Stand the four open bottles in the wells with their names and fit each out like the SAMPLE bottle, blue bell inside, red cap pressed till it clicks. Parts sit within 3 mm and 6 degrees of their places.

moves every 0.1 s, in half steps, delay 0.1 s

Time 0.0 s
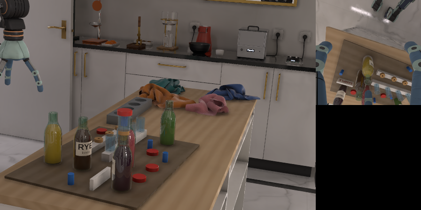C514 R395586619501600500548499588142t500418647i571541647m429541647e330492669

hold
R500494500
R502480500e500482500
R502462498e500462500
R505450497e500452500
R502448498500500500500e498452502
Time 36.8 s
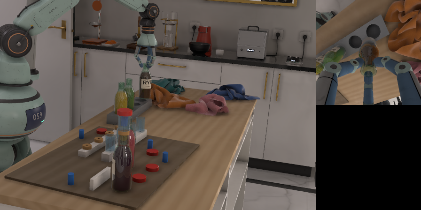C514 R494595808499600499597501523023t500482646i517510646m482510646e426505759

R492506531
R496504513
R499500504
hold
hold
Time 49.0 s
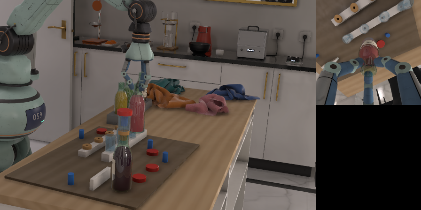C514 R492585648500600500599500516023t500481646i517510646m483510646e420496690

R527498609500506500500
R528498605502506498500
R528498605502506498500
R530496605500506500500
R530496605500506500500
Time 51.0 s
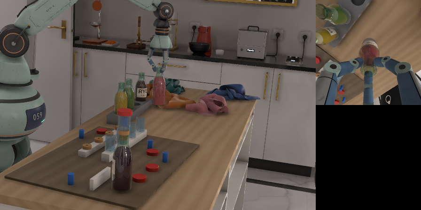C514 R509592766500600499600500492023t500481646i517510646m483510646e430501740

R430508583502506500500
R426508574502506500500
R431506559
R439508546500504500500
R454508532500504500500
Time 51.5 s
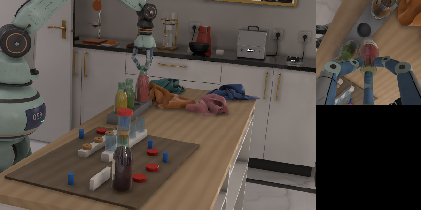C514 R491595787500600500599500486023t500481646i517510646m483510646e422495749

R470508519
R486504508
R496500501
hold
hold
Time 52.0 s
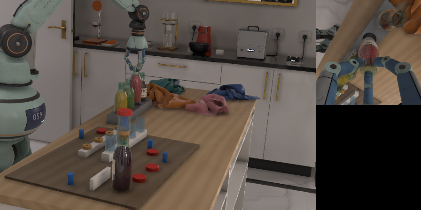C514 R483597792500600500599500484023t500481646i517510646m483510646e418493751

R499500508
R498502514
R497504518
R497504516
R498504510
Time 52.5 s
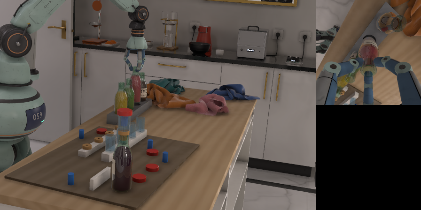C514 R483598795500600500599500484023t500481646i517510646m483510646e419494752

R500506502
R500508500
R500508500
R500510500
R500512498
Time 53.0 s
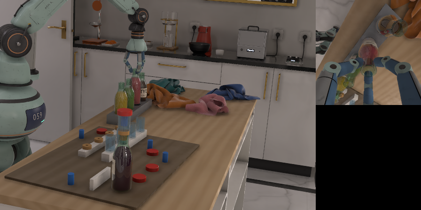C514 R483601796500600500599500484023t500481646i517510646m483510646e420495753

R500514498
R498514500
R498516500
R500514500
R500514500
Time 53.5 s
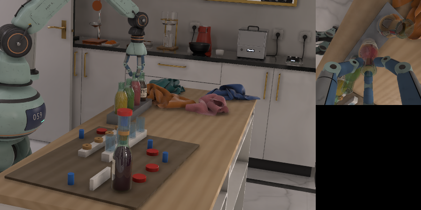C514 R483605796500600500599500484023t500481646i517510646m483510646e421497754

R500514500t500520490i476483483
R498510500
R500506500
hold
hold
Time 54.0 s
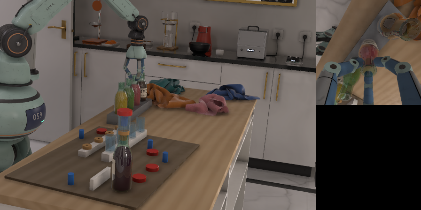C514 R483609796500600500599500484023t500481646i517510646m483510646e422498755

R500498500
hold
hold
hold
R500498500
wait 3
Rt500519490i476485484m522487486
R500502500t500509496i488492494m511493495
R500504500t500499500i500500501m500500501
Rt500498500i502501500m498501500
Rt500496500i504502500m497502500
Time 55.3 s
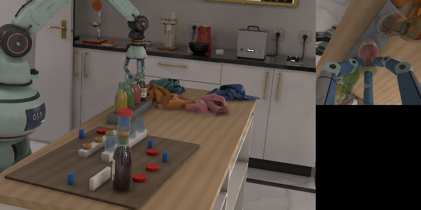C514 R483609796500600500599500484025t500480646i518511647m482510647e422498755

R498496502t500488500i510505499m490506499
R498484500t500476500i521512499m478513499
R499468492500502500500i518511500m478513499
R499456482t500487500m487507500
R498462467500504500500i505503500m496502500
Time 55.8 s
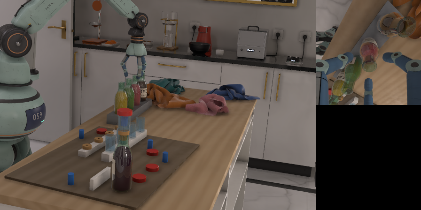C514 R483604795500600500599500483070t500457647i536521646m462522646e421497754

R494476452500506500500m501499501
R492488430500508500500
R492494411500510500500
R489498401500512502500
R490500397498512502500
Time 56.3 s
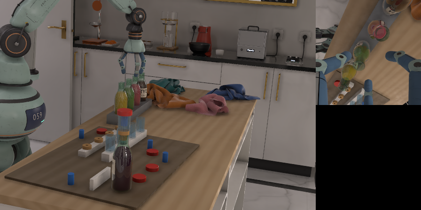C514 R481599777500600501597500476074t500455647i539523646m461522647e416489744

R490500395498512500500
R490500397500512500500
R488500396500514502500
R489504401498512502500
R491520413498510500500
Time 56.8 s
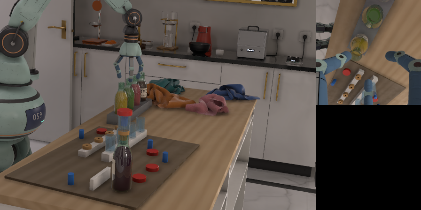C514 R478599748500600501593500465074t500455647i539523646m461522647e412484731

R494536422498510500500
R493554424498510500500
R492566421498508500500
R491568423500508500500
R493568424500510500500
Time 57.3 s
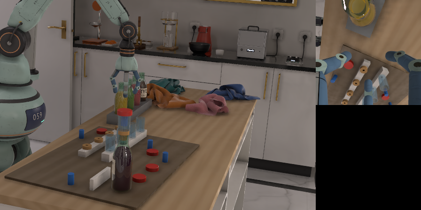C514 R476612726500600500590500457074t500455647i539523646m461522647e415485723

R494570422498510500500
R491568425498510500500
R492558433500508500500
R493548446500506500500
R497534461498504500500
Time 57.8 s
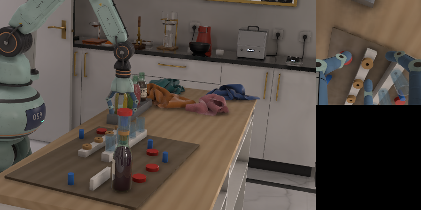C514 R474630707500600501586501449074t500455647i539523646m461522647e425494713

R499524473
R498510487498502500500
hold
R500500500
hold
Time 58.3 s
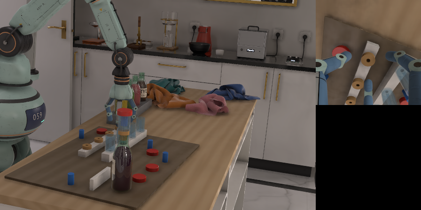C514 R473634702500600500585500447074t500455647i539523646m461522647e428497709

hold
hold
R500512502t500512500i490494500m510494500
R498524502
R498528500t500512500i490494500m511494500
R500522498t500513500i489494500m511494500
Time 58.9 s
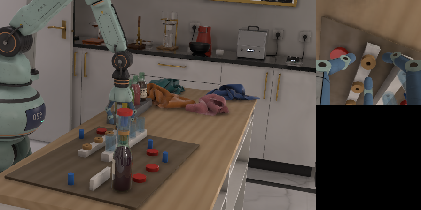C514 R473637702500600500585500447055t500465647i532518647m469518647e430499709

R500514500t500512500i490494500m511494500
Rt500508500i490494500m510494500
Rt500506500i495497500m505497500
Ri495497500m504498500
Rt500507497i493496496m508495496
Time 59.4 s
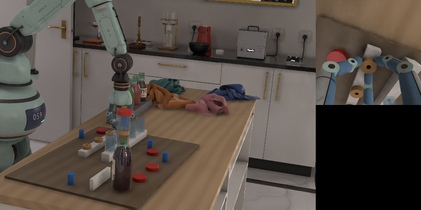C514 R473640702500600500585500447029t500478647i520512647m480511647e432501709

Rt500513493i484491491m517490490
Rt500515492i482490489m520489488
Rt500512494i485492492m517490491
Rt500517492i479489488m523487486
R500492500t500519491i477488487m525485485
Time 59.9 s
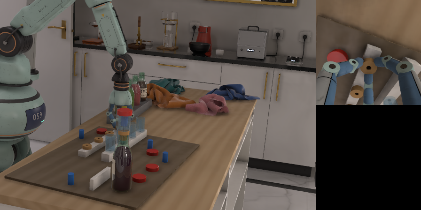C514 R473640702500600500585500447024t500481646i518510645m482511646e432501709

R500482500m525485484
R502464502t500518491
R504450509m523486485
R509446528500498500500t500517492i479489488m523486486
R516448550
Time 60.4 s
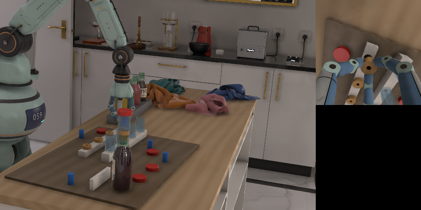C514 R474631703500600500585500447024t500481646i518510645m482511646e427496710

R523446567500498500500t500516492i479490489m522487487
R528442582
R527444586502498500500i480490489
R525444588502496500500
R523442587
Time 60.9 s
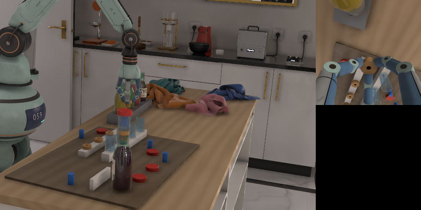C514 R480616724500600500586500449024t500481646i518510645m482511646e421490720

R523442589500498500500
R523448589500496500500
R520454593
R519464599502498500500
R518478603502496500500
